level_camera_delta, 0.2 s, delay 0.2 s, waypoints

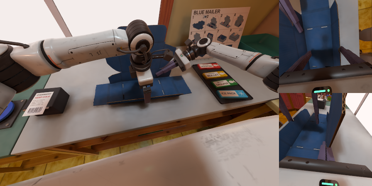R 112 386 431, -81 57 -13, -16 0 99, 2. L 22 361 291, 9 98 17, 20 15 -97, 128. Base. Head -14 54. Camera 428, 0 81 59, 100 0 0

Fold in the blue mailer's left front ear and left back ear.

R501503500500500500498 L370520480509486457500 B500500501 E499500
